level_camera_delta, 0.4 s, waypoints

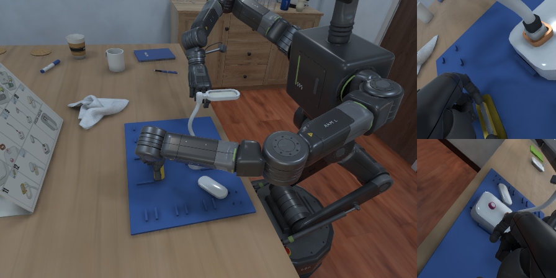R 21 515 863, 0 100 0, 27 0 -96, 34, tips 15 13 110, 15 81 111, 6 43 74, -10 40 66, -21 39 60. L -106 616 608, -1 100 0, 19 0 -98, 28, tips 16 -17 108, 16 -77 108, 6 -44 71, -10 -40 63, -21 -39 57. Base. Camera 626, 5 62 78, 100 -8 0

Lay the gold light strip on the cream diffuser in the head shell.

R500500499t500500501i500499499m500500500r500500499l500500500 L499455498500499499485t500491498i501507498m500500495r500499495l501499497 B500500500
